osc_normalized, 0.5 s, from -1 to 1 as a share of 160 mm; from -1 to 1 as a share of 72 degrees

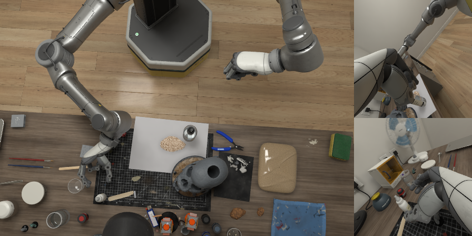R 543 -794 85, 74 -48 -47, -55 -84 0, 55, tips 13 15 134, 26 86 136, 7 87 135, -11 44 72. L 597 -226 259, -3 -32 -95, 80 56 -21, 0, tips 22 -47 87, 19 -49 133, 6 -47 80, -11 -43 72. Camera 702 -558 1111, -14 12 -98, 66 75 0

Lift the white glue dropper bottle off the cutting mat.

[-0.016, -0.053, -0.024, -0.004, 0.002, -0.028, -0.07, 0.000, 0.000, 0.000, 0.000, 0.000, 0.000, 0.000, 0.000, 0.000, 0.000, 0.000, 0.000, -0.004, 0.024, -0.002, 0.005, -0.010, -0.015, 1.00, 0.000, 0.000, 0.000, 0.000, 0.000, 0.000, 0.000, 0.000, 0.000, 0.000, 0.000, 0.000]
